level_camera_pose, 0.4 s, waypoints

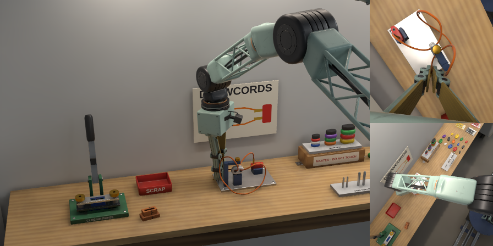R 91 960 1719, 5 100 -3, -46 0 -89, 4. Camera 1846, -1 41 91, 100 3 0
R523740680505600497454500411004

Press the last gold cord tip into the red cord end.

R525734681495600496435494424000
